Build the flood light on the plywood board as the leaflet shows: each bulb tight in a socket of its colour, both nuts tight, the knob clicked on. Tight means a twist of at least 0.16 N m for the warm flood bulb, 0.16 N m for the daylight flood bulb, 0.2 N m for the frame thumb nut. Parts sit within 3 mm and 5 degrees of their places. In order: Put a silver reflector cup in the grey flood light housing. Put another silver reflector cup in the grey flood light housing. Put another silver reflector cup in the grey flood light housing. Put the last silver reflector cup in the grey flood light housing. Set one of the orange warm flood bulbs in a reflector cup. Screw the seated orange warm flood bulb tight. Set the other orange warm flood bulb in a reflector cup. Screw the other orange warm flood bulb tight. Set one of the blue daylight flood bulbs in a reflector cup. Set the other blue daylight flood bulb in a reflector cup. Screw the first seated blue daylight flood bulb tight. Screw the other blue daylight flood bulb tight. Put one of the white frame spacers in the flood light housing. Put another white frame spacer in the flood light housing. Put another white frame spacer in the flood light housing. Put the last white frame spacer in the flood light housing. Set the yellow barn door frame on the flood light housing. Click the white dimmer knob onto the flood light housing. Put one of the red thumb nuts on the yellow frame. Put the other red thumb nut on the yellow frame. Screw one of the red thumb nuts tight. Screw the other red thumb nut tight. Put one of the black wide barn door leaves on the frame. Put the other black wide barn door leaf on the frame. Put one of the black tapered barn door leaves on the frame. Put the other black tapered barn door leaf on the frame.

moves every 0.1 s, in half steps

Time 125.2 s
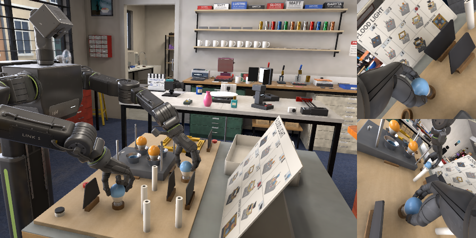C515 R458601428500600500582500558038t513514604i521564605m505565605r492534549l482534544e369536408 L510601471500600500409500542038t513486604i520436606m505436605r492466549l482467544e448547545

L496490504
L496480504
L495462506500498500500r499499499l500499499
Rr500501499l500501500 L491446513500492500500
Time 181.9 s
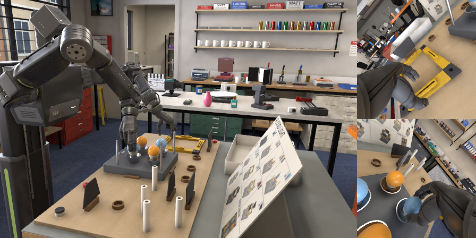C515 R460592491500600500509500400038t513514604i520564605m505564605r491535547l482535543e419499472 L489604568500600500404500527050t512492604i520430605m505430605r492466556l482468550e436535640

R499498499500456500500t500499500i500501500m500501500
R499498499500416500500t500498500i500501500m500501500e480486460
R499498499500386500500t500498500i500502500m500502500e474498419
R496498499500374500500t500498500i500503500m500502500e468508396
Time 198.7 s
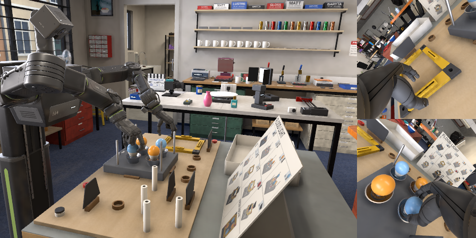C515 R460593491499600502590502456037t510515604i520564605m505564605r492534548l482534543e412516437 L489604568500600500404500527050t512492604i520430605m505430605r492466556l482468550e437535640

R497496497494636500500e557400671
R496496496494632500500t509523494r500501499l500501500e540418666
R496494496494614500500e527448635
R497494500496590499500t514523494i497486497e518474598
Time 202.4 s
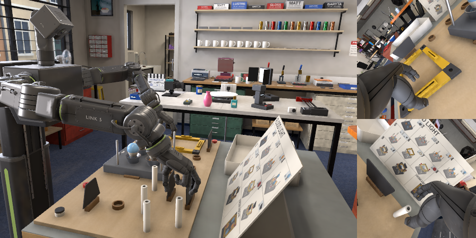C515 R502588406499600500600501492050t512508605i520571606m505570606r491534555l482533550e408537427 L489604568500600500404500527050t512492604i520430605m505430605r492466556l482468550e436535640

hold
hold
hold
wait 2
R494498503
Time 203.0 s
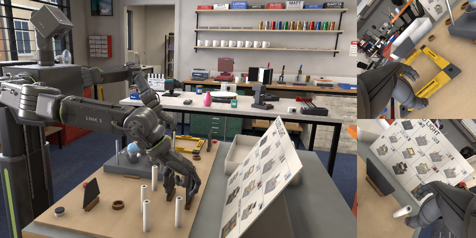C515 R502588406500600500600500492050t512508605i520571606m505570606r491534555l482533550e408537427 L489604568500600500404500527050t512492604i520430605m505430605r492466556l482468550e436535640

hold
hold
hold
Rt500503500i500498500m500497500
Rt500508500i500492500m500491500
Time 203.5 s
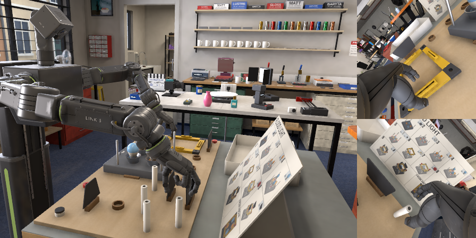C515 R502588407500600500600500492050t512508605i520571606m505570606r491534555l482533550e407537427 L489604568500600500404500527050t512492604i520430605m505430605r492466556l482468550e436535640

Rt500506500i500490500m500495500
Ri500495500m500494500
Rt500504500i500496500m500496500
hold
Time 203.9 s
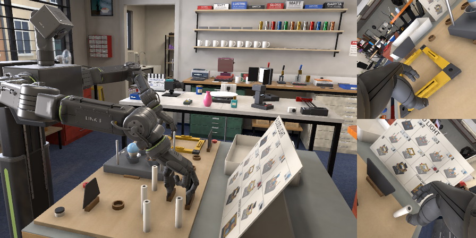C515 R502588407500600500600500492036t512514605i520562606m505563606r491534555l482533550e407537427 L489604568500600500404500527050t512492604i520430605m505430605r492466556l482468550e436535640

Rt500501500i500497500
Rt501509498i499494498m500495498r500500499l501500499
Rt500502500i500500499m501500500r500500501l501500500
R497506503i500501500
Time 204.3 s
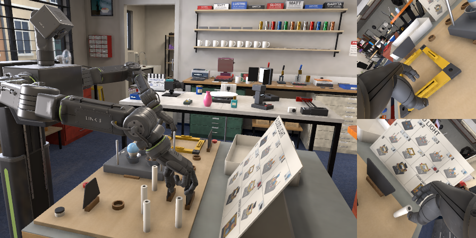C515 R502588407500600500600500492024t513521604i520557604m505558605r491534555l482533549e407537427 L489604568500600500404500527050t512492604i520430605m505430605r492466556l482468550e436535640

R497514503r500500501
R497528503m500501500
R496536502t500499500
R496538502
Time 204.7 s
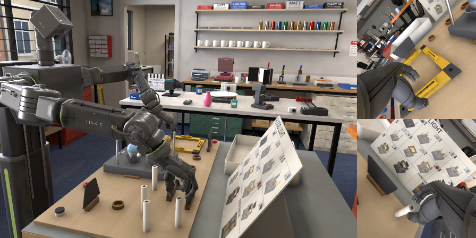C515 R502592407500600500600500492029t513519605i520560605m506560605r491534556l482533550e408539427 L489604568500600500404500527050t512492604i520430605m505430605r492466556l482468550e436535640

R496530502
R496520502
R496510502
hold
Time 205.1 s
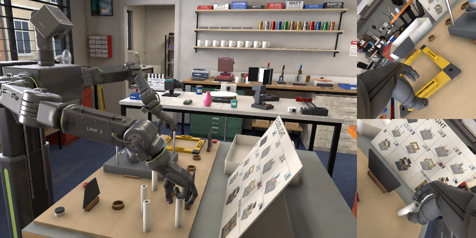C515 R502596407500600500600500492030t513518604i520560605m505560605r491534556l482533550e408541427 L489604568500600500404500527050t512492604i520430605m505430605r492466556l482468550e436535640

R497502503
hold
hold
hold
Rt500503500i500497500m500497500
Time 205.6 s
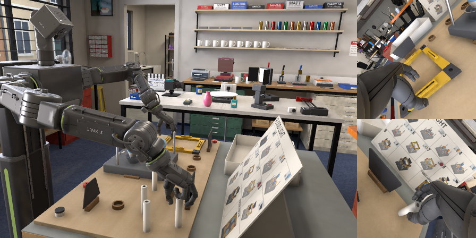C515 R502597407500600500600500492030t513518604i520560605m505560605r491534556l482533550e408542428 L489604568500600500404500527050t512492604i520430605m505430605r492466556l482468550e436535640

Rt500505500i500495500m500495500
Rt500505500i500495500m500495500
Rt500505500i500495500m500495500
Rt500504500i500495500m500495500
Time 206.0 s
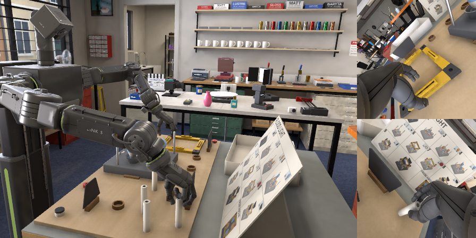C515 R502597407500600500600500492018t513524605i520554605m505554605r491534556l482533550e408542428 L489604568500600500404500527050t512492604i520430605m505430605r492466556l482468550e436535640

Rt500504500i500495500m500495500
Rt500504500i500494500m500495500
Rt500499500i500494500m500499500
hold
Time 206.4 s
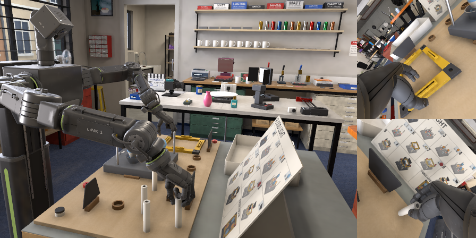C515 R502597407500600500600500492013t513525605i520549606m506551606r491534556l482533550e408542428 L489604568500600500404500527050t512492604i520430605m505430605r492466556l482468550e436535640

Rt500506498i499498499m500497498r500500499
Rt501512497m500495498r500500497l500500498
Rt501510498m500496499
R496496502i499498499
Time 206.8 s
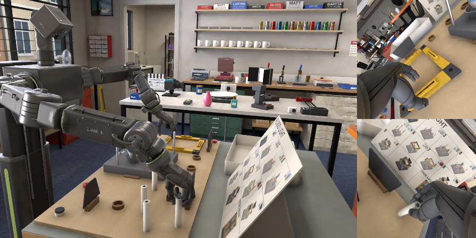C515 R502597407500600500600500492011t513527604i520550606m506551606r491534553l482533548e408542428 L489604568500600500404500527050t512492604i520430605m505430605r492466556l482468550e436535640

R496490502t500506498i499496498r500500498l500500498
R496480502m499495498r500500498
R496464502t500507498r500500498l501500498
R496446502i500497499r500500498l501501498
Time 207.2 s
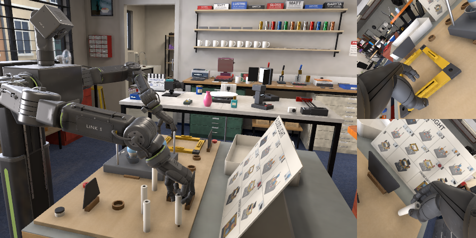C515 R502594407500600500600500492011t513526604i520549605m505551605r492534551l482533546e407540427 L489604568500600500404500527050t512492604i520430605m505430605r492466556l482468550e436535640

R497414503t500508498e500456503
R496390513r500501498l500501499e499444501
R496388543500496500500l500501499e490436499
R496406578500492500500t500508498e484444496
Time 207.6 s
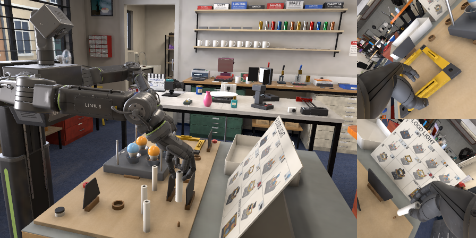C515 R502577410500600500600500493011t513527604i520549605m505551605r492535549l482534545e406532426 L489604568500600500404500527050t512492604i520430605m505430605r492466556l482468550e436534640

R495436608500490500500t500509498i499497499m500495498r500501499l500501499e486450498
R495458626500488500500r500501498e492460500
R495474637501486501500i499496499l500501499e499466507
R495478640501486501500e506468514
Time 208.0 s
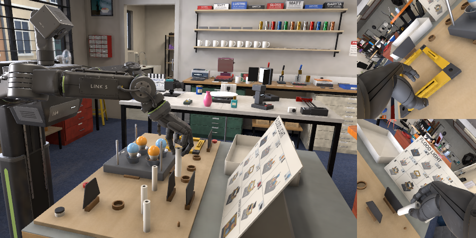C515 R501570431500600499600500499011t513527605i520549605m505551605r492536548l482535543e403524426 L489604568500600500404500527050t512492604i520430605m505430605r492466556l482468550e436535640

R497480642501486501500e513470521
R495482640501486501500e519472526
R495480640503486500500
R495482640503486500500
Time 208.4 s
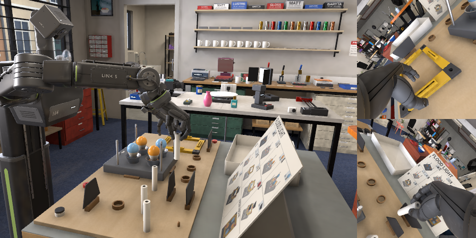C515 R501567454500600500600500507010t513527605i520548605m505551605r492536548l482535543e405519429 L489604568500600500404500527050t512492604i520430605m505430605r492466556l482468550e437535640

R495480640500486500500
R495480640500486500500e534472548
R495480640500486500500
R495480640501488501500
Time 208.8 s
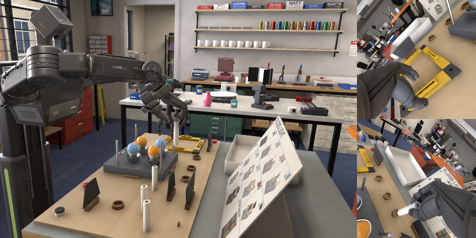C515 R500564477500600499599500515010t513527605i520548605m505551605r492536548l482535543e410514436 L489604568500600500404500527050t512492604i520430605m505430605r492466556l482468550e437535640

R495480637501488501500
R495480637503486500500e541482568
R495480637501486499500
R495482632501486499500
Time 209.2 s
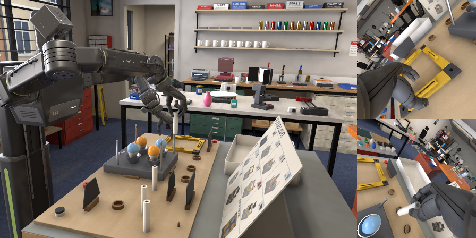C515 R500561498499600500598501521010t513527605i520548605m505551605r492536548l482535543e416511447 L489604568500600500404500527050t512492604i520430605m505430605r492466556l482468550e437535640

R494492606500490500500
R495504572
R496510537t499509497i499497499r500501499
R498510514501498499500
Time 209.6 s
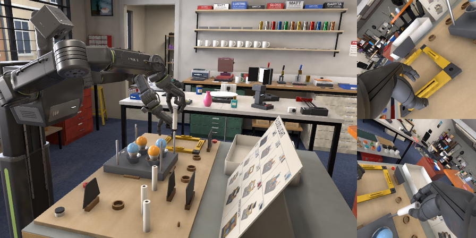C515 R499561513499600500597501525010t513527604i520549605m505551605r492536547l482535543e420510456 L489604568500600500404500527050t512492604i520430605m505430605r492466556l482468550e437535640

R497506503
R497504500
hold
R496500499
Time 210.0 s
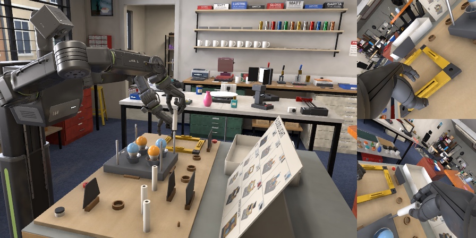C515 R499562513500600500596500526010t512527604i520549605m505551606r492536547l482535543e421511456 L489604568500600500404500527050t512492604i520430605m505430605r492466556l482468550e436535640

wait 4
R497498497
R497498494
hold
hold
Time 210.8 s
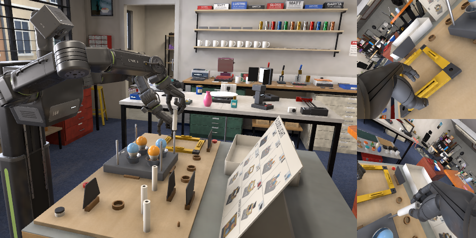C515 R499562513500600500597500526010t512527604i520549605m505551606r492536547l482535543e421511455 L489604568500600500404500527050t512492604i520430605m505430605r492466556l482468550e436535640

hold
hold
R494500500499500499500
R494502500496500496500
R494504503m500494497
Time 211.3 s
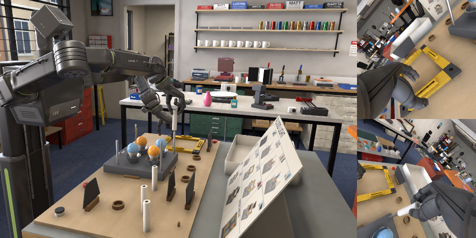C515 R499562512500600499596500526010t512527604i520549605m505551606r492536547l482535543e421510455 L489604568500600500404500527050t512492604i520430605m505430605r492466556l482468550e436535640

R494504503496500496500
hold
R496500499497500497500
R496500499
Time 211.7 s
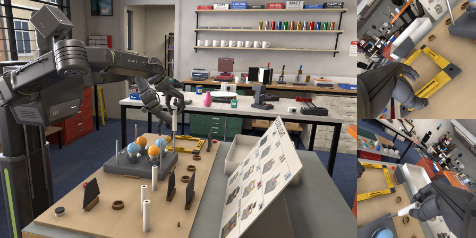C515 R499563513502600497596499526010t512527604i520549605m505551605r492536547l482535543e420510456 L489604568500600500404500527050t512492604i520430605m505430605r492466556l482468550e436535640

hold
hold
hold
R499500499501500501500
R499500499504500501500
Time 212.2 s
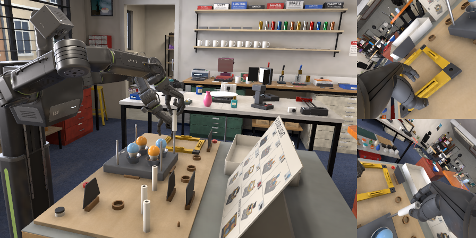C515 R499563513502600497596499526010t512527604i520549605m505551605r492536547l482535543e420510456 L489604568500600500404500527050t512492604i520430605m505430605r492466556l482468550e437535640

R499506499e503504503
R497512497
R496514499
R496512499
